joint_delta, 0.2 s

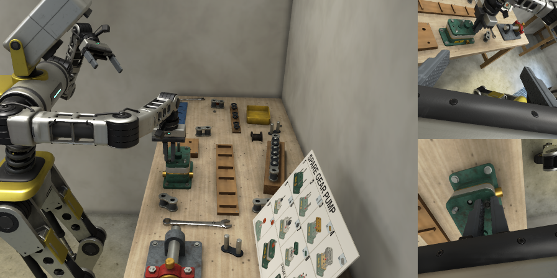R joints 89 8 -96 80 -90 84 167, 454 23 106, 0 0 -100, -100 8 0, 12. L joints -22 51 85 143 -47 92 15, 220 271 350, 54 -70 -47, -59 -71 37, 110. Torso joints 419. Base. Camera 519 -1202 826, 5 88 -47, 100 -5 2

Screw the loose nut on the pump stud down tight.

R499500500500499499480510 B500500500
